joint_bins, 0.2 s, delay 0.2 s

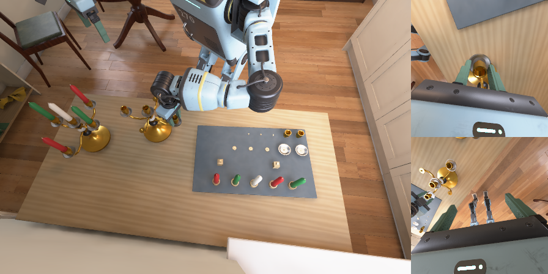R joints 126 20 -71 85 -79 114 -111, 489 -93 404, 0 0 -100, 0 -100 0, 110. L joints 110 49 -94 110 85 -85 163, 470 230 146, 1 1 -100, 98 20 1, 38. Torso joints 441. Base. Camera 659 614 837, -29 -31 -91, -69 72 -3

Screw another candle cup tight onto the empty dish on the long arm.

127 128 128 128 128 127 128 255 128 128 126 127 128 130 46 41 129 128 128 128
